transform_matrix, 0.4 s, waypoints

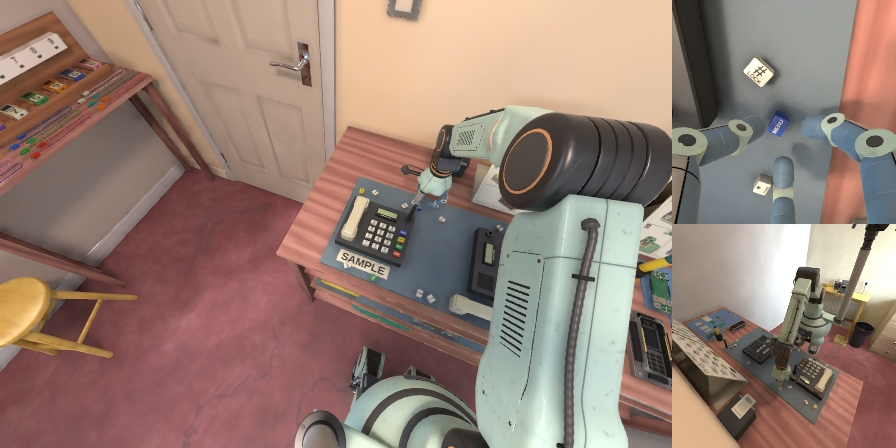R 556 142 846, -1 0 -100, 87 -49 0, 34, tips 0 -25 147, 21 12 147, -22 12 147. Base. Camera 33 235 1508, 44 18 -88, 38 -92 0
matrix: 0.493 0.870 -0.007 0.556 0.870 -0.493 -0.002 0.142 -0.005 -0.005 -1.000 0.846; gripper: 0.034; thumb: 0.000 -0.025 0.147; index: 0.021 0.012 0.147; middle: -0.022 0.012 0.147
base: 0.000 0.000 0.000

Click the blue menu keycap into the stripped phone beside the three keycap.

matrix: 0.485 0.874 -0.007 0.556 0.874 -0.485 -0.002 0.141 -0.005 -0.005 -1.000 0.836; gripper: 0.020; thumb: 0.000 -0.018 0.147; index: 0.014 0.008 0.147; middle: -0.015 0.008 0.147
